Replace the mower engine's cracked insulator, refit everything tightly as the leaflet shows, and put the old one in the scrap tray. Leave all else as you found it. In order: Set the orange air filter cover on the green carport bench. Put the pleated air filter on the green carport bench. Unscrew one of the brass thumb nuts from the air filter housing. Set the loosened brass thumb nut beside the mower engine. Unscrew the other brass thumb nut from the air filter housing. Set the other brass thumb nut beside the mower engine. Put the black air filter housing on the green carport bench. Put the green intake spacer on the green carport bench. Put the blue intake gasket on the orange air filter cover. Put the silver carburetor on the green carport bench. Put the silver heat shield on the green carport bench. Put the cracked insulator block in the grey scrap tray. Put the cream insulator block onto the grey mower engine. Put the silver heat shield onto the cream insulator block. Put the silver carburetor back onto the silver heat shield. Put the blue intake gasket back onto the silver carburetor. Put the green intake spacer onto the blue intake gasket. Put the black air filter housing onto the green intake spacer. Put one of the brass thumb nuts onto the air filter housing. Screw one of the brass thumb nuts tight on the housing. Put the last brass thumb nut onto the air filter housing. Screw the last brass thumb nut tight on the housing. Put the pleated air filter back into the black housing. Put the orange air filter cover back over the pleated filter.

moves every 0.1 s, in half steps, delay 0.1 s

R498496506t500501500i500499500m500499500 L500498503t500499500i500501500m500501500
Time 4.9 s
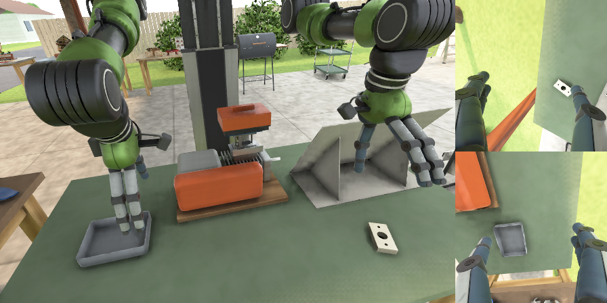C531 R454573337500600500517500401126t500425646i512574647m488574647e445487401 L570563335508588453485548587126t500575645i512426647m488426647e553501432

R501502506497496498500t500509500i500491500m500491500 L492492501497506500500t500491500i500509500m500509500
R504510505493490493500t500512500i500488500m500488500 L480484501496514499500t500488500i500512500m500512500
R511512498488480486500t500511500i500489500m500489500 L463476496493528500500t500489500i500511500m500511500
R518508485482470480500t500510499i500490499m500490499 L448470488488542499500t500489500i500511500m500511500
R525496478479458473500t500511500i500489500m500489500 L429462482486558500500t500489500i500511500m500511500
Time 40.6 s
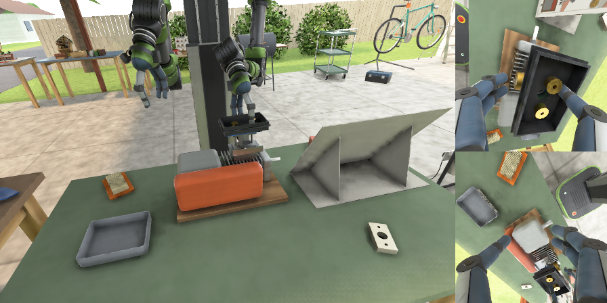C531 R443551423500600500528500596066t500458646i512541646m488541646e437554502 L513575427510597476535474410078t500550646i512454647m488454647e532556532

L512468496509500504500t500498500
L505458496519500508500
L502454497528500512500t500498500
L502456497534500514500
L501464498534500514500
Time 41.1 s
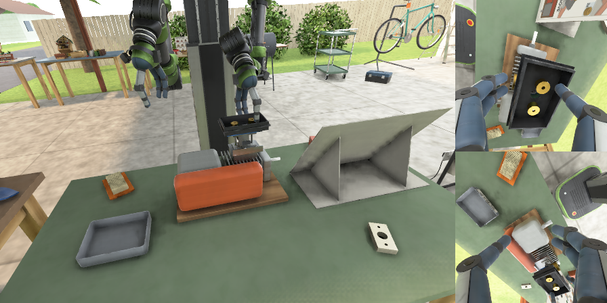C531 R443551423500600500528500596066t500458646i512541646m488541646e438554502 L516570426506598484536483408077t500548646i512454647m488454647e531554525

L502474501525500510500
hold
L502492504506500502500
hold
hold
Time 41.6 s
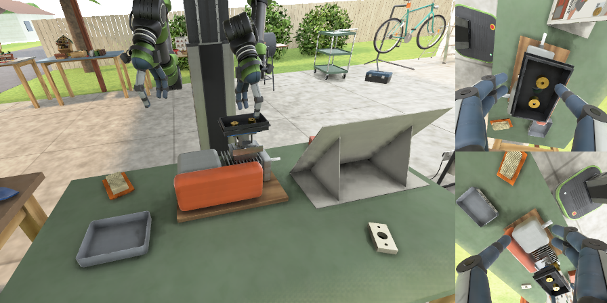C531 R443551423500600500528500596066t500458646i512541646m488541646e438554502 L516565426500600499537500407076t500548646i512454647m488454647e530550516

hold
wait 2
L501500498t500492500i500508500m500508500
L502500494t500488500i500512500m500512500
L502500490t500488500i500512500m500512500
L504500488t500488500i500512500m500512500
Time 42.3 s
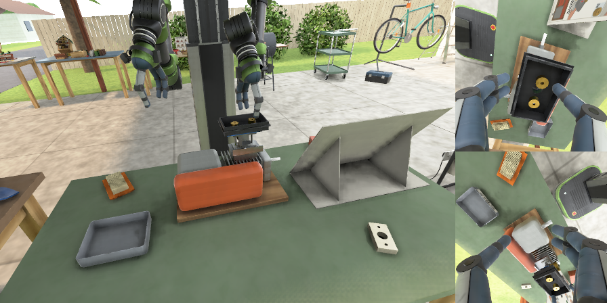C531 R443551423500600500528500596066t500458646i512541646m488541646e437554502 L516565425500600500537500407064t500541646i512460647m488460647e530550515

L504500488t500488500i500512500m500512500
L505500486t500488500i500512500m500512500
L505500486t500495499i500504499m500504499
L505500486t500497500i500503500m500503500
L505500486t500495499i500504499m500504499
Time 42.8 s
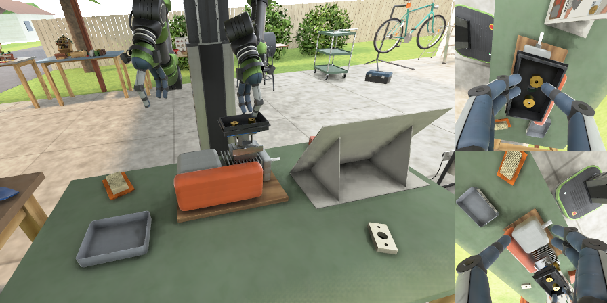C531 R443551423500600500528500596066t500458646i512541646m488541646e437554502 L517565422500600500537500407031t500525646i512476647m488476647e530549513

L504498488t500489497i500508498m500509498
L503498492t500497499i500502499m500502499
L503498495t500503501i500499501m500499501
Lt500505502
Lm500498501
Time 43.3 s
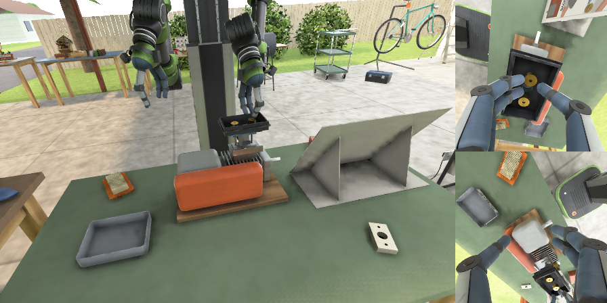C531 R443551423500600500528500596066t500458646i512541646m488541646e437554502 L517565420500600500537500407022t500520644i512480646m488481646e530548511

hold
hold
L500512503
L500524503
L500534503
L500534503
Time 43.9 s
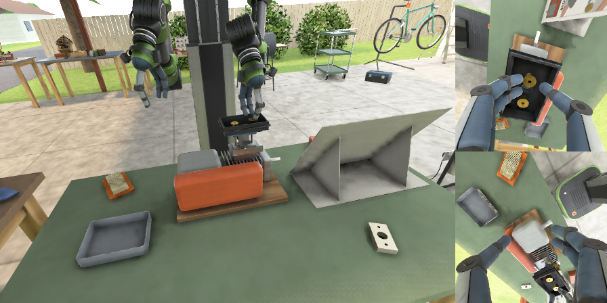C531 R443551423500600500528500596066t500458646i512541646m488541646e437554502 L518567420500600500537500407027t500522646i512479647m488479647e530548512

L500526503
hold
hold
hold
Lt500496500i500504500m500504500
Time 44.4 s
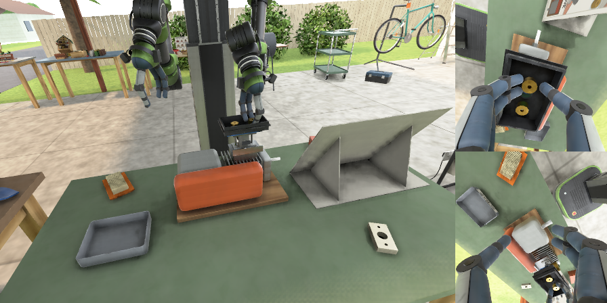C531 R443550423500600500528500596066t500458646i512541646m488541646e437554502 L518571420500600500537500407026t500522646i512479647m488479647e530549513

Lt500495500i500505500m500505500
Lt500495500m500505500
Lt500495500i500505500m500505500
Lt500499500i500501500m500501500
Lt500492497i500506498m500507498
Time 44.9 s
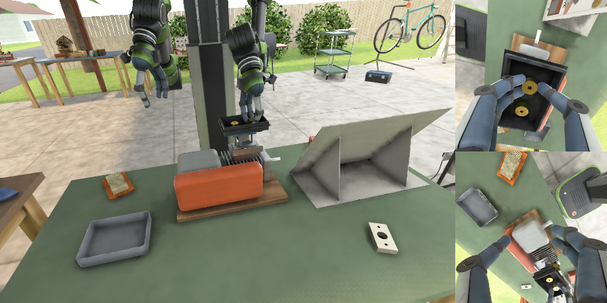C531 R443551423500600500528500596066t500458646i512541646m488541646e437554502 L518572420500600500537500407018t500518646i512483647m488483647e530549513

Lt500484493i500512495m500512495
Lt500479489i500516493m500516493
L502498501500498500500t500481491
L500496503500488500500t500481492i500516494m500516494
L500494503500476500500t500482492i500517493
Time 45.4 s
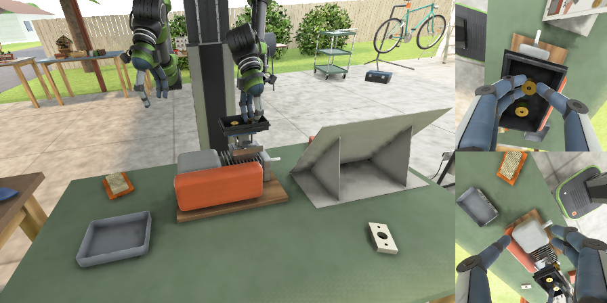C531 R443551423500600500528500596066t500458646i512541646m488541646e437554502 L518572420500600500537500407013t500515644i512484646m488484646e530549513

L499492502498464499500
L500490500498460499500
L499492502498468499500
hold
L500496503500492500500
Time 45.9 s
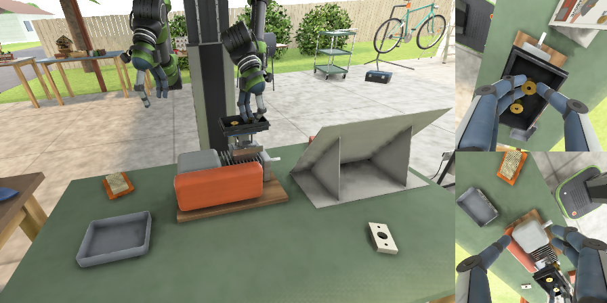C531 R443551423500600500528500596066t500458646i512541646m488541646e438554502 L518571420500600500555500417013t500515644i512484646m488485646e529548512

hold
hold
hold
Rt500495500i500505500m500505500 L500476503
L501454506
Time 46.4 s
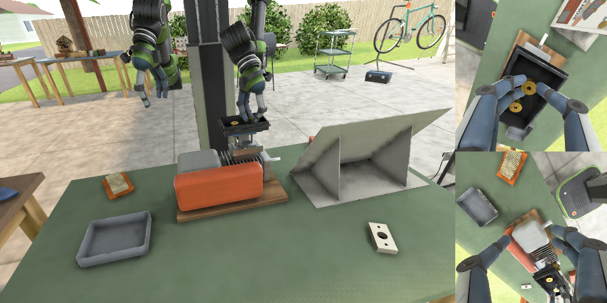C531 R443551423500600500528500596066t500458646i512541646m488541646e438554502 L518570420500600500558500419013t500515644i512484646m488485646e529548511

L504444529500508500500
L506452561500514500500
L510472595502522501500
R505498503 L512494618502528501500
R528498505496496502500 L514524627502530501500
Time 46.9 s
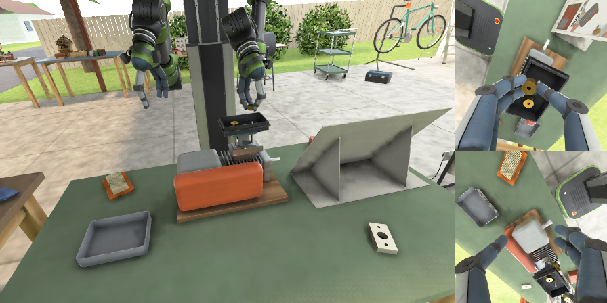C531 R443551423500600500528500596075t500453646i512545646m488545646e437554502 L518562429500600500552500414013t500515644i512484646m488485646e529550514

R555498504493492503500 L513552621502528501500
R591498505489486502500 L512578606502526501500
R619498505486482502500 L510598590502522501500
R634500503483480503500 L508614572502518501500
R642500506483480503500 L506622558502514501500
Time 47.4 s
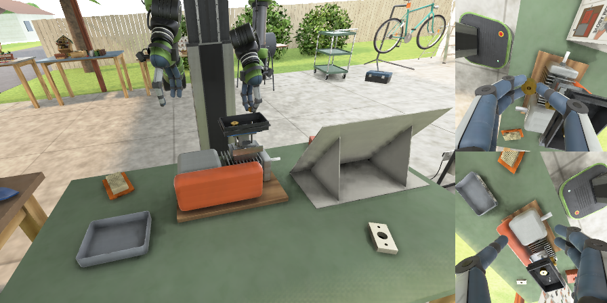C531 R458550423499600494521506598075t500453646i512545646m488545646e441554503 L521575450500600501535501406013t500515644i512484646m488485646e536557538

R643502505482478502500 L505628545
R643506505482478502500 L504632537500508500500
R642516506483478500500 L502636528
R639526507483480500500 L500636522
R627544506484482499500 L500632514500504500500
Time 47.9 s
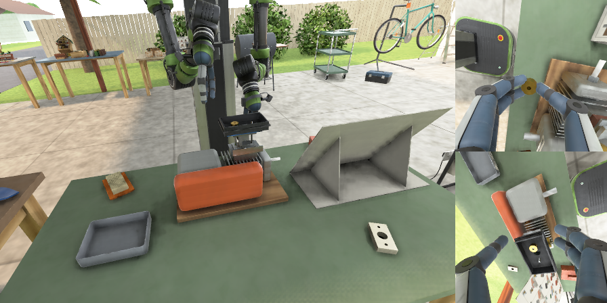C531 R486552423498598482507518598075t500453646i512545646m488545646e449554506 L522601458500600501529501404013t500515644i512484646m488485646e541559555

R611560505486484500500 L500626510
R580568504490488498500 L500608507
R548566504494492498500 L499584504
R519546504 L499552504
R506526502 Lt500483493m500517493
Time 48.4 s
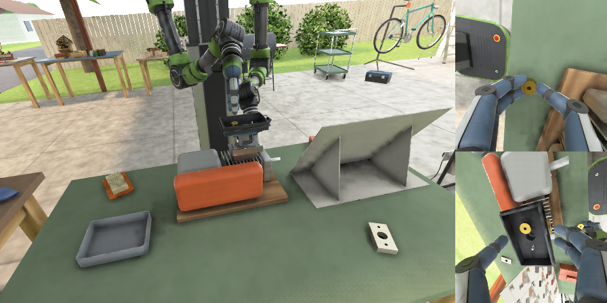C531 R504564423500597475498525597075t500453646i512545646m488545646e452554510 L522624460500600502528502404013t500515644i512484646m488485646e542559558

R500508503498498499500
R500502503 L499502502
hold
hold
hold
hold
